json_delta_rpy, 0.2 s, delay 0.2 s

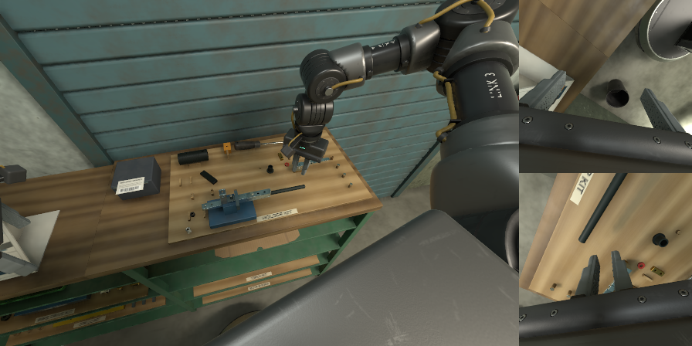R 445 -338 106, 0 1 -100, 83 56 0, 19. L 469 303 191, 0 0 -100, -97 -23 0, 110. Base. Head -27 50. Camera 119 -35 594, 57 -29 -76, -45 -89 0

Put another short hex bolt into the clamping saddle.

{"right": {"position": {"x": 1.4, "y": -54.3, "z": -4.4}, "rotation": {"roll": 0.2, "pitch": -0.2, "yaw": 10.3}}}
